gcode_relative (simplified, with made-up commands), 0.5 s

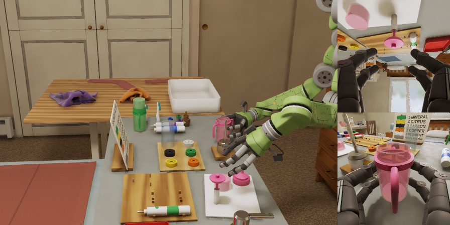R 472 -65 854, 69 71 -15, 72 -69 1, 53, tips 18 -34 146, 18 34 146, -18 34 146, -18 -34 146. L 431 444 958, 71 -3 -71, 4 100 0, 60, tips 18 38 147, 18 -38 147, -18 -38 146, -18 38 146. Base. Camera 407 1533 1517, 18 -92 -35, -98 -19 0

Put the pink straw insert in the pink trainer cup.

T1 G91 G1 X-0.3 Y-0.1 Z0.2 A0.0 B0.0 C0.0 S37.8
T2 G91 G1 X13.5 Y-1.2 Z-11.4 A0.0 B0.0 C0.0 S60.5
